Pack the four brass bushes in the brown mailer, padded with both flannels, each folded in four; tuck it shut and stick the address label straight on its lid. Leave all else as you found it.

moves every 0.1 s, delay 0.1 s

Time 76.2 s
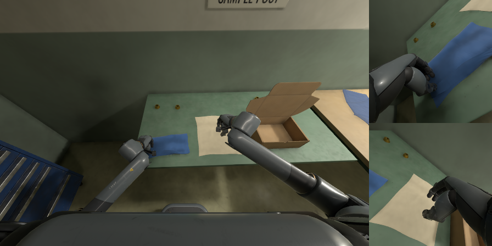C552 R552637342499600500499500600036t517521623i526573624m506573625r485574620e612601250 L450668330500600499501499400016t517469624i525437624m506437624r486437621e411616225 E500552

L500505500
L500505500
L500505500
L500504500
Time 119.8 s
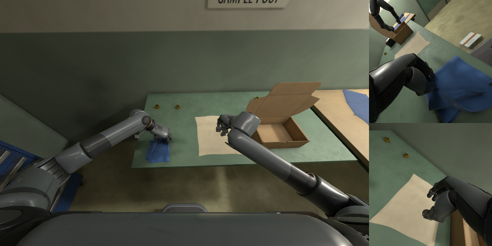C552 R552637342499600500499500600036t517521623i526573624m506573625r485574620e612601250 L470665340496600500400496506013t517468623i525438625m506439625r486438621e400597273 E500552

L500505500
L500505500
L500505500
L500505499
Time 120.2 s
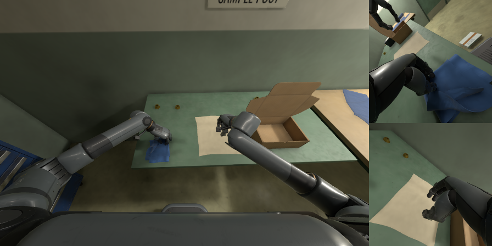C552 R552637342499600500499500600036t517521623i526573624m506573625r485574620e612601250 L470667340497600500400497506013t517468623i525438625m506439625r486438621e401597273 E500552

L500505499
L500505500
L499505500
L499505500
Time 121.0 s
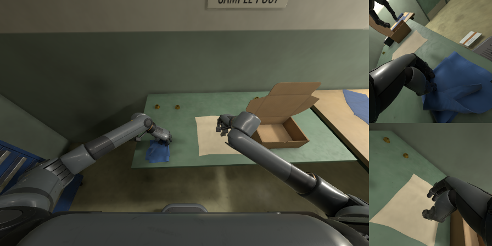C552 R552637342499600500499500600036t517521623i526573624m506573625r485574620e612601250 L470671340497600501400497506012t517468623i525439624m506440624r486439621e402599273 E500552

hold
hold
hold
hold
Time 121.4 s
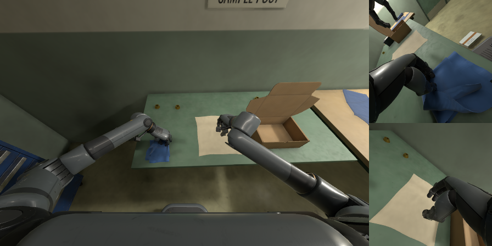C552 R552637342499600500499500600036t517521623i526573624m506573625r485574620e612601250 L470670340497600500400497506013t517468623i525438625m506439624r486438621e402598273 E500552

L499500500t500505500i500495500m500495500r500496500
L497500500i501494500
L495500500t500505500i501494499r500496500
L495501500t500506500i501491499m500494500r499494500
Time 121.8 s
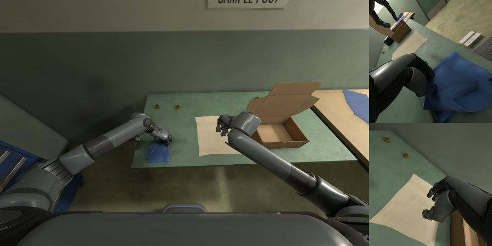C552 R552637342499600500499500600036t517521623i526573624m506573625r485574620e612601250 L469670340497600500400497506021t517472623i525434625m506435624r486435621e402598272 E500552

L495501500i501493500
L495500500t500508500i501492500m500491500r499492500
L494500500t500505500i500496501m500494501r500496500
L494500501t500509500i501492500m500489500r499492500
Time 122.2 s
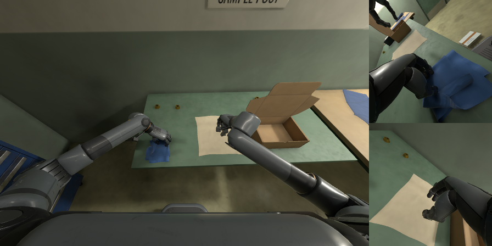C552 R552637342499600500499500600036t517521623i526573624m506573625r485574620e612601250 L467670340497600500400497506036t517478623i526426624m506427624r485427621e401598272 E500552

L495501501500500499500t500504500i500496500m500494500r500496500
L495501500t500508500i501491500m500489500r499492500
L495500500t500504500i500495500m500494500r500496500
L495500501t500510500i501490500m500489500r499492500
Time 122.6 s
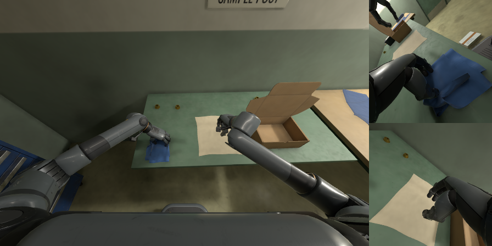C552 R552637342499600500499500600036t517521623i526573624m506573625r485574620e612601250 L464670340498600500400498506051t517485623i527418624m506418624r484420621e400598271 E500552

L495500501t500506500i500495500m500494500r500496500
L494500500t500512500i501494500m500489500r499492500
L494501500t500508500i500499500m500494500r500496500
L495500501t501513499i500495500m500490499r499492500
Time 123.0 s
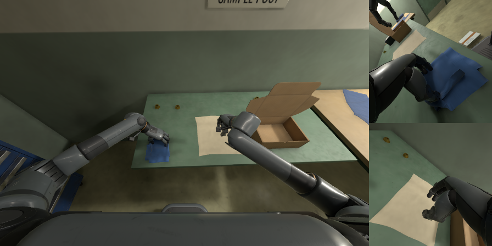C552 R552637342499600500499500600036t517521623i526573624m506573625r485574620e612601250 L462670340498600500400498506068t517494624i527410624m506408624r484413621e399597271 E500552

L495500501i500498500m500494500r500495500
L495501500t500514498i501493500m500489499r499491500
L495500500t500504500i500496500m500498501r500495500
L495500500500500499500t500504500i501491500m500494500r499491500
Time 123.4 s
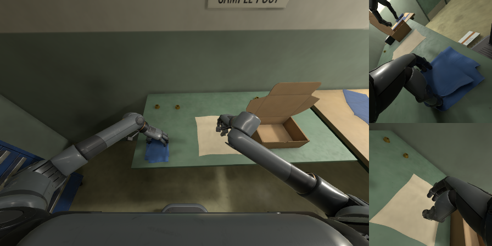C552 R552637342499600500499500600036t517521623i526573624m506573625r485574620e612601250 L460670341498600500400498506089t517508622i528405625m506399624r483404622e399597270 E500552

L496500500t500504500i501493500m500492501r499490500
Lm500494500
Li500496499m500497500
L500500500m500501500
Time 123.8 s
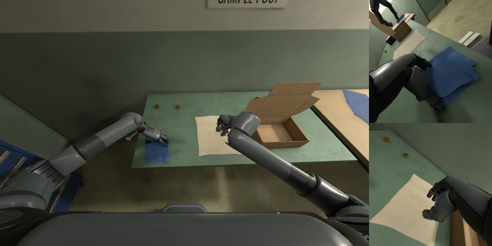C552 R552637342499600500499500600036t517521623i526573624m506573625r485574620e612601250 L458670341498600500400498506096t517512622i529396624m506392624r482394622e398596270 E500552

Lt500501500
hold
Lr500499499
hold
L500499500
L500496500
L500492500499499500500
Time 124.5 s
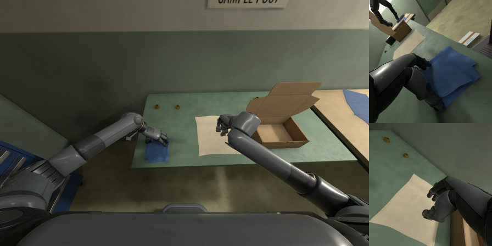C552 R552637342499600500499500600036t517521623i526573624m506573625r485574620e612601250 L458670341498600500400498506096t517513622i529394624m506393624r482393621e398596270 E500552

L500491500
L500491500500499500500t500496501i500504501m500505500r501506500
L500490500500499500500t500490502i499510501m500511500r501512500
L501489499500499500500t500488502i499511501m500512500r501513500
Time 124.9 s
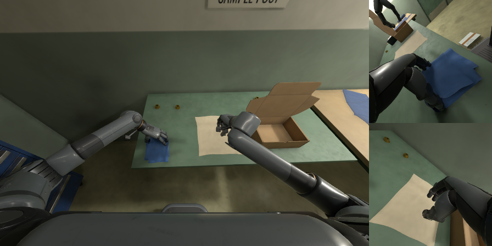C552 R552637342499600500499500600036t517521623i526573624m506573625r485574620e612601250 L458667341498600500400498505096t517512622i529395624m506394624r482394621e397595269 E500552

L503488498500498500500t500485501i499512500m500512500r501513500
L505489497500498500500t500489500i499511500m500512500r501513500
L507490496500497500500t500491499i499511500m500512500r501513500
L509493494500496500500t500491499i499510500m500511500r500505500
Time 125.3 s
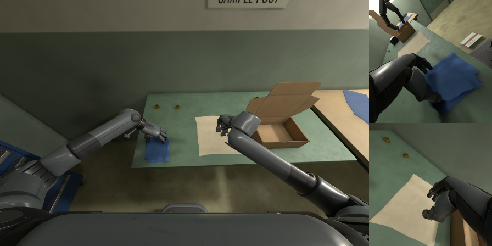C552 R552637342499600500499500600036t517521623i526573624m506573625r485574620e612601250 L460662340498600500400498502069t517496624i527410625m506409624r484411621e395594269 E500552

L511496493500496500500t500488500m500503500r500503500
L512497493500496499500t500499500i500501500m500501500r500502500
L512497493500497499500t500499500i500501500m500501500
L511498493500497499500t501488498i499508499m500506499
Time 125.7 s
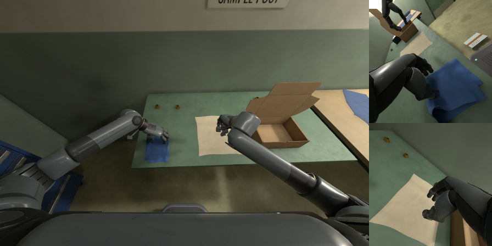C552 R552637342499600500499500600036t517521623i526573624m506573625r485574620e612601250 L464659338499600500400499496050t517485624i527420625m506417625r484418621e394594267 E500552

L510498494500497499500t500499500i500501500m500501500
L509498495500497500500m500501500
L508499495500497500500
L508499495
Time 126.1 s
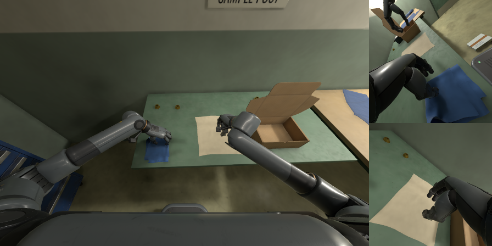C552 R552637342499600500499500600036t517521623i526573624m506573625r485574620e612601250 L469658335499600500400499492046t517483623i526422625m506420624r484420621e394595265 E500552

L507499496500498500500
L505499497
hold
L501500499
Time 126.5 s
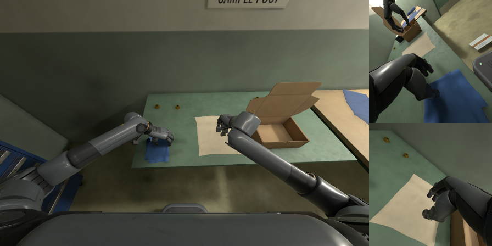C552 R552637342499600500499500600036t517521623i526573624m506573625r485574620e612601250 L471658333499600500401499489049t517486624i527420625m506420624r484420621e394596264 E500552

hold
hold
R503501505 L504498505500496500500t500495500i500505500m500505500r500505500
R507502511 L509495510500492499500
R509503514 L511494512500490499500i500505500m500505500r500505500
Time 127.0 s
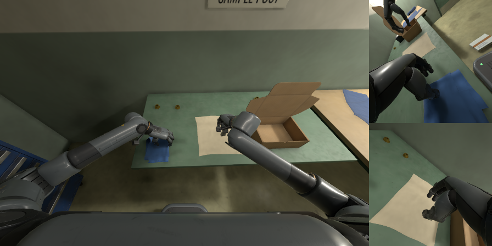C552 R552637343499600500499500600036t517521623i526573624m506573625r485574620e612601250 L472658334499600500401499486048t517485624i526421625m506421624r485421621e395596265 E500552

R509504514 L511495513500489500500t500499500i500501500m500500501r500504500
R509504514 L512495512500488500500t500494499i500504499m500501500
R509503515 L512494513500488500500t500499500i500502500m500502500
R510503516500501500500 L513493514500488500500t500497500i500503500
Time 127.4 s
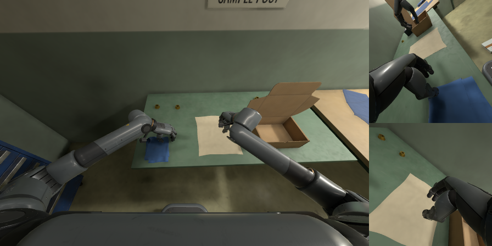C552 R556639349499600500499500600036t517521623i526573624m506573625r485574620e611600253 L477655339500600499405500470039t517481623i526426625m506425625r485426621e398598266 E500552

R511504517 L514493515501487500500t501492499i500506499m500504499
R512504519 L515493516501485500500t500501500i500499500m500501500
R513505519 L516492517500485500500t500502500i500498500m500499500
R513505520501500499500 L517493518500484500500
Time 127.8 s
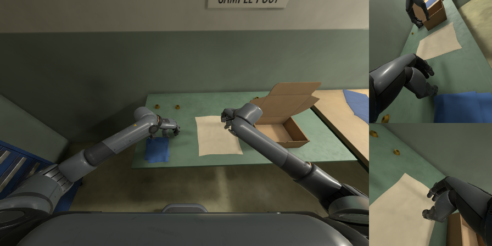C552 R561640357499600499500501600036t517521623i526573624m506573625r485574620e611600257 L483652346500600500413500451029t517475623i526431624m506429624r485427621e403602269 E500552

R513505521 L519494520501483500500
R514505522500501500500 L523497523501483500500
R515505523500501500500 L527500526500483500500
R513507523 L529502529500483500500
